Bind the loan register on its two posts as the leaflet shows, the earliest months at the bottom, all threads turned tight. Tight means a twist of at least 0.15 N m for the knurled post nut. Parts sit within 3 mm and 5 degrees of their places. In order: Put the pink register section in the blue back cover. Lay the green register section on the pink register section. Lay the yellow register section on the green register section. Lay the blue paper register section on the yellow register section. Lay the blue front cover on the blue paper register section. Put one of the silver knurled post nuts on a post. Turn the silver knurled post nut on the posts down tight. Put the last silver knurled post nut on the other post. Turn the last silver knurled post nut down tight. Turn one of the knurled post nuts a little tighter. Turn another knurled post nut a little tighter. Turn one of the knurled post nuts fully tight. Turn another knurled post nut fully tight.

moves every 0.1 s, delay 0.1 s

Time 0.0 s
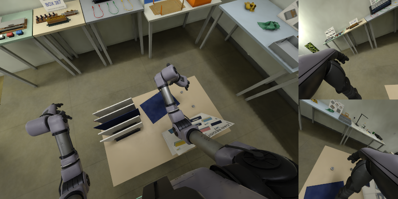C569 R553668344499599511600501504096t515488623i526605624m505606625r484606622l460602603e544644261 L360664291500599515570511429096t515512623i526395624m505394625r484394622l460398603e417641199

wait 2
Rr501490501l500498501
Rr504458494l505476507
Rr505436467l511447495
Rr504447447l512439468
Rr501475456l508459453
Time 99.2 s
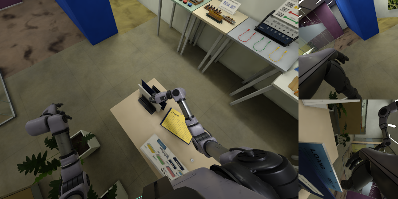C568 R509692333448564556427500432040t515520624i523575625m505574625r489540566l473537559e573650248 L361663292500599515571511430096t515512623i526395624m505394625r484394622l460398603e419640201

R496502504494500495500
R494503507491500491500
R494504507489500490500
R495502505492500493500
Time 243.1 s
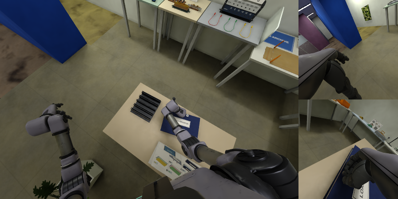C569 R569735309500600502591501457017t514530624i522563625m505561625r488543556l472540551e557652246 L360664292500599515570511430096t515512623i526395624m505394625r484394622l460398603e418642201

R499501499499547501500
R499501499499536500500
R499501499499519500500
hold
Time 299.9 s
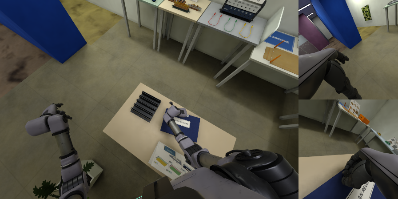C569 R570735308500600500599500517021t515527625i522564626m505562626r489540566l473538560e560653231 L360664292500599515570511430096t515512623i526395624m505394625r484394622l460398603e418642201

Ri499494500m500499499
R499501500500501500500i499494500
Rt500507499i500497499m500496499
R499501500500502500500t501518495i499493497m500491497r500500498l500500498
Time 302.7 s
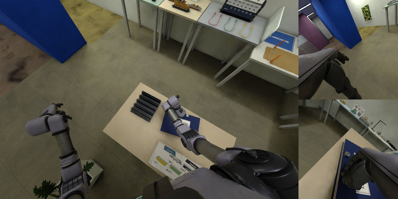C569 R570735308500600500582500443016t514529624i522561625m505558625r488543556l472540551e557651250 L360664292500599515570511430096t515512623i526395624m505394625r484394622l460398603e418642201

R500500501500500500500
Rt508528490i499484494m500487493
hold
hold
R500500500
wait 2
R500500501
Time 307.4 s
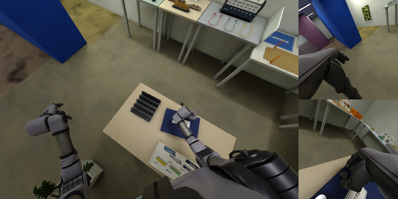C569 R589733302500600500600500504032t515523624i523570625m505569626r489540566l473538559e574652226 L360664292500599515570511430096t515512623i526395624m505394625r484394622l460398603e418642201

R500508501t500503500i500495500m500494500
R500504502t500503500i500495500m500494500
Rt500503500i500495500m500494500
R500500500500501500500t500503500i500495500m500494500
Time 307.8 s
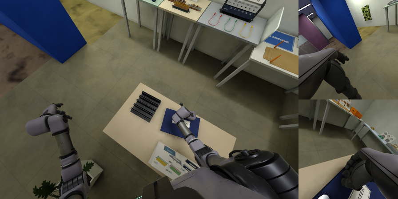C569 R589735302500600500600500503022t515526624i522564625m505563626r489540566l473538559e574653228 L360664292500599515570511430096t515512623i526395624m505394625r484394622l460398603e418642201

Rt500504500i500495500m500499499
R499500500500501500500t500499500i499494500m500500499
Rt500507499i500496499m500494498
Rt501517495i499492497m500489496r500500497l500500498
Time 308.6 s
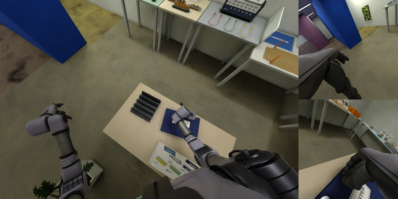C569 R589735302500600500600500497017t515529624i522561625m505561626r489540562l473538556e573653229 L360664292500599515570511430096t515512623i526395624m505394625r484394622l460398603e418642201

R500500499500515500500r500500497l500500498
R499500499500516500500m500486494r500501497l500500498
R499500499500516500500
R499500500499516500500r500501497l500501498
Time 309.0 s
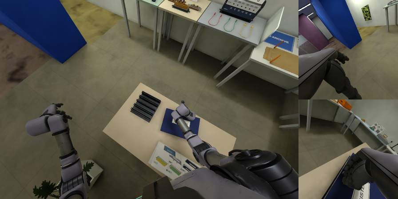C569 R589735302501600500598500479017t513529624i522561625m505561625r488541559l473538554e572653233 L360664292500599515570511430096t515512623i526395624m505394625r484394622l460398603e418642201

R499500499499516501500
R499500499500513501500
R499500499500509500500t508524491r500501499l500501498
R499500499500506500500
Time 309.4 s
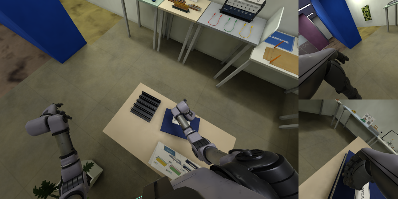C569 R589735302500600500591500459016t511529624i522560625m505561626r488542557l473539552e571652239 L360664292500599515570511430096t515512623i526395624m505394625r484394622l460398603e418642201

R499500499500506500500
R499500500500498500500
hold
hold
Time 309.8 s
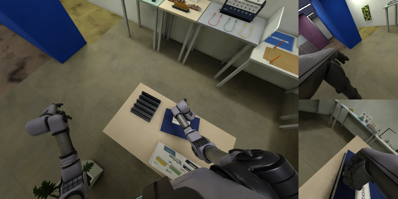C569 R589735302501600500591500459016t513529624i522560625m505561626r488542556l472539551e571652239 L360664292500599515570511430096t515512623i526395624m505394625r484394622l460398603e418642201

hold
Rt508524491r500501500l500501500
Rt505514496i499493497m500492496
R500500500500500500500t500501500i500499500m500499500r500499500l500499500
R500500500500499500500t499500500i500501500m500501500r500499500l500499500
R500500500500498500500t500499500
Ri500501500m500501500
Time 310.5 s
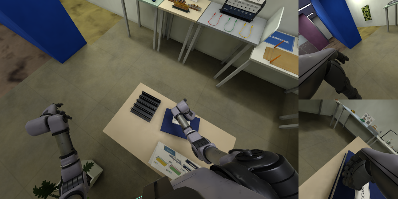C569 R589735302501600500592500461020t512527624i522562625m505563626r488542556l472539551e571652239 L360664292500599515570511430096t515512623i526395624m505394625r484394622l460398603e418642201

R499499500t501499500i500501500
R499496500t500496500i500504500m500504500
R500493500t501492500i501510500m500511499r500499504l500499504
R500489500t501490500i501514499m500513498r500498506l500499505
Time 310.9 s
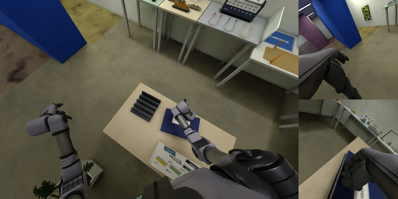C569 R589733302501600500592500461028t513524624i522566625m505567626r488542557l473539551e572653238 L360664292500599515570511430096t515512623i526395624m505394625r484394622l460398603e418642201

R501486500t502492500i501511500m500510499r500498506l500499506
R500488500t501496500i500505500r500499506l500499505
R500494500t501499500
Rr500500503l500500502
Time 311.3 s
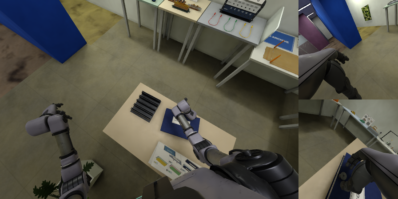C569 R589729302501600500592500461045t515517624i523577625m505577625r489540564l473537558e573653236 L360664292500599515570511430096t515512623i526395624m505394625r484394622l460398603e418642201

hold
hold
R495500502500496500500t500503500i500497500m500497500
R488500504500493500500i500498500m500499500
R480500506500489500500t501512499i500494499m500495499r500501498l500500499
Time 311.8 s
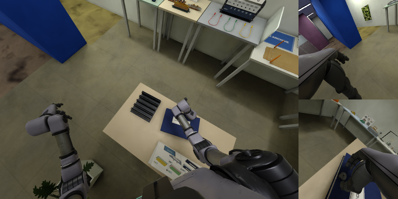C569 R587729303501600500593500464042t515518624i523575625m505575625r489540566l473538559e571653236 L360664292500599515570511430096t515512623i526395624m505394625r484394622l460398603e418642201

R476500508500486500500t500501500i500499500m500498500r500500501l500500501
R474500508500484500500t500505500i500496500m500497500r500501500l500500499
R474500508500484501500t500496501i500501501m500501501r500500501l500500501
R476501507500486501500i500501500
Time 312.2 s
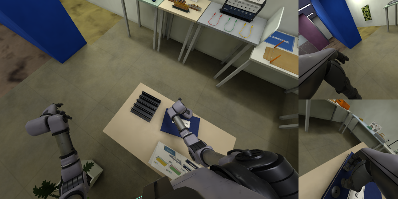C569 R578729306500600500599500484034t515523624i523572625m505572625r489540566l473538559e564653234 L360664292500599515570511430096t515512623i526395624m505394625r484394622l460398603e418642201

R481501507501489500500
R487504505501493500500
R492507502500496500500
R497505501500498500500
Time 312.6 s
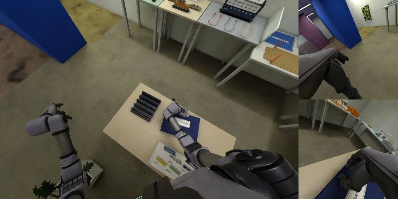C569 R570730308500600500600500498038t515521624i523573625m505574625r489540566l473538560e559653234 L360664292500599515570511430096t515512623i526395624m505394625r484394622l460398603e418642201

R499502500
hold
hold
R500505500t500504500i500497500m500496500
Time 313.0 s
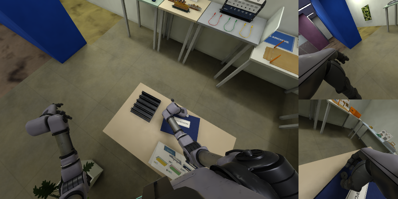C569 R570731308500600500600500499038t515521624i523573625m505574625r489540566l473538560e559653234 L360664292500599515570511430096t515512623i526395624m505394625r484394622l460398603e418642201

R500511500t500505500i500496500m500495500
R500511499500501500500t500505500i500496500m500495500
R500507499t500505500i500496500m500495500
R500503500t500504500i500496500m500495500
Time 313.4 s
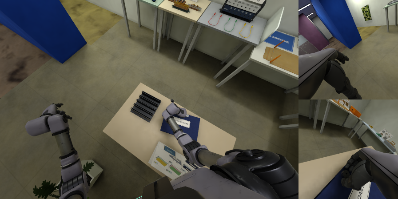C569 R570735308500600500600500498028t515526625i522569625m505568625r489540566l473538560e559653235 L360664292500599515570511430096t515512623i526395624m505394625r484394622l460398603e418642201

Rt499504500i500496500m500495500
R500501500500501500500t500499500i500496500m500495500
Ri500496500m500495500
R501501500500501500500i500496500m500495500
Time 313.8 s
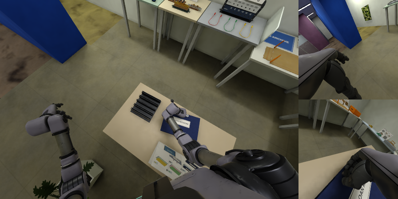C569 R570735308500600500600500497022t515527625i522564625m505562626r489540566l473538560e559653236 L360664292500599515570511430096t515512623i526395624m505394625r484394622l460398603e418642201

Ri500496500m500499500
R499501500500501500500i500495500
Rt500502500i500499500m500499500
R499501500500504500500t501512497i500496498m500493497r500500499l500500499
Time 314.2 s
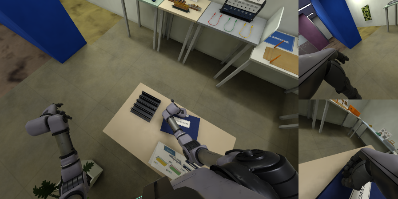C569 R570735308500600500600500496021t515525625i522561626m505561626r489540566l473538560e559653236 L360664292500599515570511430096t515512623i526395624m505394625r484394622l460398603e418642201

R499501499500507500500t502523493i499491496m500488495r500500497l500500497
R499500500500511500500t504530489i499486495m500485493
R500500500500515500500t504528490r500500497
R500500500500517500500t504524492i499487496m500487494r500500497l500500498
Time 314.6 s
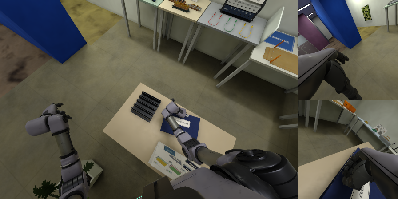C569 R570735308500600500598500481016t512529624i522561625m505559625r489540563l473538557e558653240 L360664292500599515570511430096t515512623i526395624m505394625r484394622l460398603e418642201

R500500500500516500500t506527490i499486495m500486493l500500498
R500500500499517500500r500500497l500500498
R499500500499517501500t508528490i499487495r500501497l500500498
R499500499500517501500l500501498
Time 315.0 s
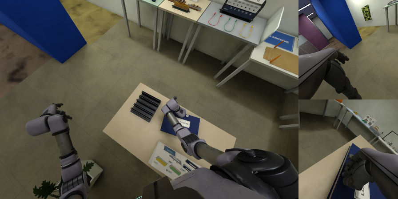C569 R570735308500600500591500459016t512529624i522560625m505560625r488541559l473538555e557652246 L360664292500599515570511430096t515512623i526395624m505394625r484394622l460398603e418642201

R499500499500516500500
R499500499499512500500r500501498l500501498
R499500499499508500500
R499500499500506500500
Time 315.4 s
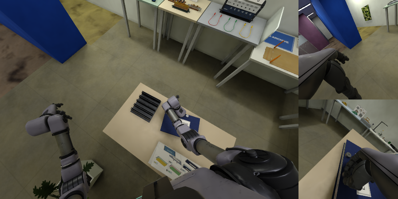C569 R570735308500600500583500444016t512529624i522559625m505560625r488542557l473539553e557651250 L360664292500599515570511430096t515512623i526395624m505394625r484394622l460398603e418642201

R500500499500498500500t509528490m500485493r500501499l500501499
hold
hold
R500500500
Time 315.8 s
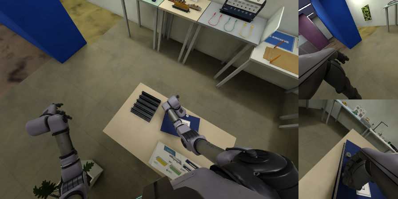C569 R570735308500600500584500445016t513528624i522559625m505559625r488543556l472540551e557651250 L360664292500599515570511430096t515512623i526395624m505394625r484394622l460398603e418642201

hold
R500500500500500500500t505515496i499494498m500493497
R500500500500499500500t500499500i500499500m500499500
Ri500501500m500501500
R499500500500498500500
R499500500t501500500i500501500m500501500
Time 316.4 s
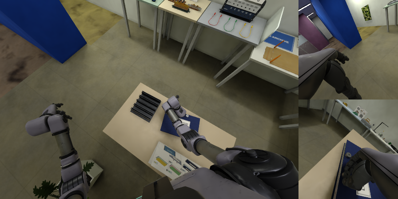C569 R570735308500600500584500446019t512526624i522560625m505560626r488543556l472540551e557651250 L360664292500599515570511430096t515512623i526395624m505394625r484394622l460398603e418642201

R500499500i500501500m500501500
R500496500t501496500i500505500m500505500r500500501
R500492500t501493500i501510500m500511500r500498504l500499504
R500489500t502491500i501513500m500513500r500497506
